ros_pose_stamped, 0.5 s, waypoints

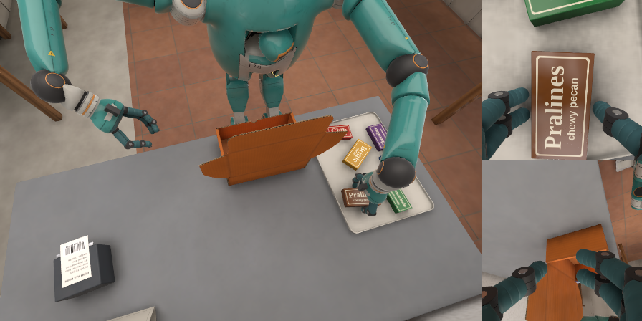R 409 -403 190, 21 63 -75, -95 31 -1, 29, tips 0 -24 145, 12 23 146, -12 23 147. L 646 225 25, 1 14 -99, 99 -13 0, 65, tips 0 41 145, 12 -42 146, -12 -41 146. Base. Camera 771 -186 753, -40 5 -92, 15 99 -1
right_pose: {position: {x: 0.4094, y: -0.4035, z: 0.1897}, orientation: {x: -0.551, y: 0.757, z: 0.205, w: 0.287}}
right_gripper: {position: 0.0294}
right_thumb: {thumb_x: 0.0000, thumb_y: -0.0237, thumb_z: 0.1452}
right_index: {index_x: 0.0115, index_y: 0.0227, index_z: 0.1464}
right_middle: {middle_x: -0.0115, middle_y: 0.0229, middle_z: 0.1466}
left_pose: {position: {x: 0.6461, y: 0.2247, z: 0.0255}, orientation: {x: -0.750, y: -0.658, z: -0.051, w: 0.048}}
left_gripper: {position: 0.0654}
left_thumb: {thumb_x: 0.0000, thumb_y: 0.0411, thumb_z: 0.1453}
left_index: {index_x: 0.0115, index_y: -0.0417, index_z: 0.1464}
left_middle: {middle_x: -0.0115, middle_y: -0.0412, middle_z: 0.1463}
base: {forward: 0.0000, left: 0.0000, turn_left: 0.000}

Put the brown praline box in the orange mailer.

right_pose: {position: {x: 0.4095, y: -0.4037, z: 0.1895}, orientation: {x: -0.551, y: 0.757, z: 0.205, w: 0.287}}
right_gripper: {position: 0.0300}
right_thumb: {thumb_x: 0.0000, thumb_y: -0.0240, thumb_z: 0.1453}
right_index: {index_x: 0.0115, index_y: 0.0230, index_z: 0.1465}
right_middle: {middle_x: -0.0115, middle_y: 0.0233, middle_z: 0.1467}
left_pose: {position: {x: 0.6460, y: 0.2251, z: 0.0213}, orientation: {x: -0.750, y: -0.658, z: -0.051, w: 0.047}}
left_gripper: {position: 0.0465}
left_thumb: {thumb_x: 0.0000, thumb_y: 0.0329, thumb_z: 0.1455}
left_index: {index_x: 0.0115, index_y: -0.0312, index_z: 0.1469}
left_middle: {middle_x: -0.0115, middle_y: -0.0306, middle_z: 0.1464}
base: {forward: 0.0000, left: -0.0002, turn_left: 0.000}
